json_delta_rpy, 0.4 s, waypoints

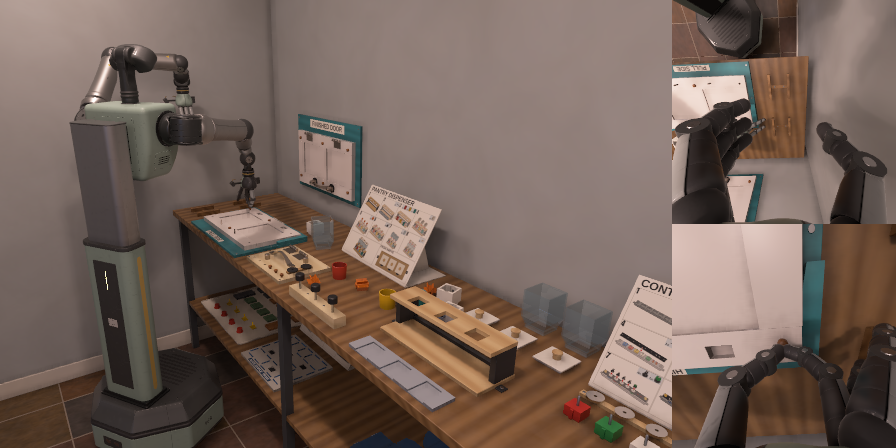R 651 -104 881, 0 1 -100, 53 84 1, 0, tips 0 -7 144, 23 97 134, 0 4 145, -23 90 139. L 577 192 1272, -1 0 -100, 63 77 -1, 76, tips 0 48 145, 23 -46 147, 0 -46 146, -23 -46 147. Base. Camera -1442 -1523 1619, 86 39 -32, 41 -91 0

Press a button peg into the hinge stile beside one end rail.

{"right": {"position": {"x": -1.7, "y": -0.9, "z": -20.2}, "rotation": {"roll": -0.1, "pitch": 0.3, "yaw": 0.1}, "thumb": {"thumb_x": 0.0, "thumb_y": 9.9, "thumb_z": -4.2}, "index": {"index_x": 0.0, "index_y": -3.1, "index_z": 2.0}, "middle": {"middle_x": 0.0, "middle_y": -14.4, "middle_z": -6.1}, "ring": {"ring_x": 0.0, "ring_y": 4.1, "ring_z": -3.2}}, "left": {"position": {"x": 0.9, "y": -0.1, "z": -0.7}, "rotation": {"roll": 0.1, "pitch": 0.1, "yaw": 0.0}, "grip": 0.61, "thumb": {"thumb_x": 0.0, "thumb_y": 0.1, "thumb_z": -0.1}, "index": {"index_x": 0.0, "index_y": -0.3, "index_z": 0.0}, "middle": {"middle_x": 0.0, "middle_y": -0.3, "middle_z": 0.0}, "ring": {"ring_x": 0.0, "ring_y": -0.3, "ring_z": 0.0}}}
